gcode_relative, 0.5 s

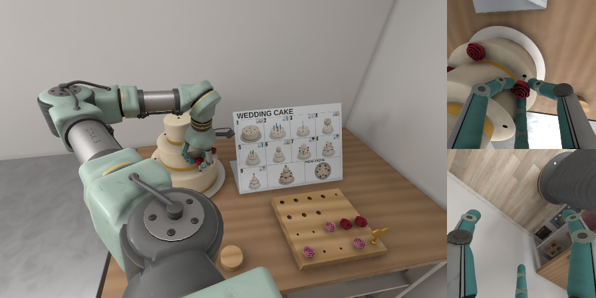R 385 -351 358, 0 0 -100, 0 100 0, 142, tips 0 -82 147, 71 41 147, -71 41 147. L 161 619 155, -6 17 -98, 33 -93 -18, 28, tips 0 21 147, 19 -11 146, -20 -11 146. Base. Head 70 37. Camera 52 83 611, 27 75 -60, 94 -34 0

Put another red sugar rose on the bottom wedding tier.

T2 G91 G1 X-0.3 Y-0.2 Z-24.6 A0.0 B0.0 C0.0 S12.8
T2 M100 (middle) -1.4 2.4 -0.6
